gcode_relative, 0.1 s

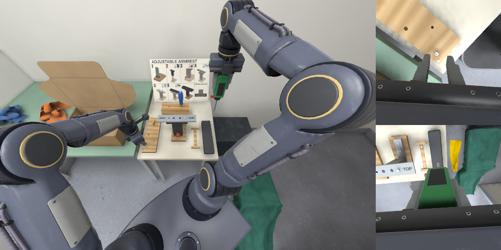R 311 -420 367, 0 1 -100, -60 -80 0, 42. L 457 -59 81, -1 -15 -99, -100 5 0, 29. Base. Camera 32 -46 697, 48 -36 -80, -60 -80 0

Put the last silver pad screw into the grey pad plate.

T1 G91 G1 X0.0 Y0.0 Z0.0 A0.0 B0.0 C0.0 S31.1
T2 G91 G1 X0.4 Y0.6 Z-8.0
